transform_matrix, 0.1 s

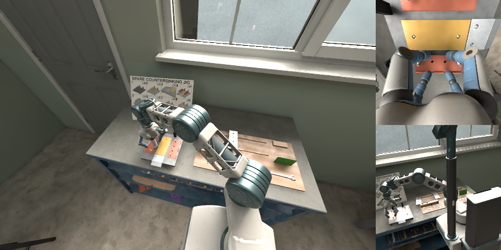R 429 495 47, 1 0 -100, -70 71 0, 57, tips 0 -38 157, 37 0 157, 0 38 157, -39 0 157. Base. Camera 17 182 728, 65 16 -74, 24 -97 0
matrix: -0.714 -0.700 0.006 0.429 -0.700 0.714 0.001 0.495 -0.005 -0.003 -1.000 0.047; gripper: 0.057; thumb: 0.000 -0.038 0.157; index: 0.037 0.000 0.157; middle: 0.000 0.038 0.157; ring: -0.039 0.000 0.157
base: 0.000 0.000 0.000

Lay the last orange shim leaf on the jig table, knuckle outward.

matrix: -0.714 -0.700 0.006 0.430 -0.700 0.714 0.002 0.494 -0.006 -0.003 -1.000 0.045; gripper: 0.042; thumb: 0.000 -0.025 0.153; index: 0.019 0.000 0.151; middle: 0.000 0.020 0.151; ring: -0.020 0.000 0.151
